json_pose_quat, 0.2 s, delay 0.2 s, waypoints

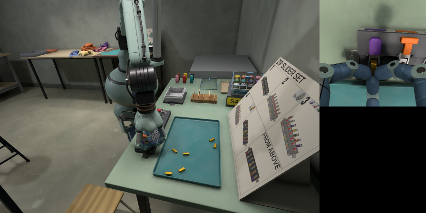R 461 -195 25, 0 0 -100, -22 98 0, 3, tips 0 -11 132, 8 6 132, -6 3 132. Base. Camera 877 -403 433, -75 46 -48, 56 82 -8
{"arm": {"position": [0.461, -0.195, 0.025], "rotation": [0.002, 0.111, -0.994, 0.000], "gripper": 0.003, "thumb": [0.000, -0.011, 0.132], "index": [0.008, 0.006, 0.132], "middle": [-0.006, 0.003, 0.132]}, "base": [0.000, 0.000, 0.000]}

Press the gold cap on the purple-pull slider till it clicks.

{"arm": {"position": [0.460, -0.195, 0.020], "rotation": [0.003, 0.111, -0.994, -0.001], "gripper": 0.001, "thumb": [0.000, -0.009, 0.132], "index": [0.007, 0.002, 0.131], "middle": [-0.005, 0.003, 0.131]}, "base": [0.000, 0.000, -0.001]}
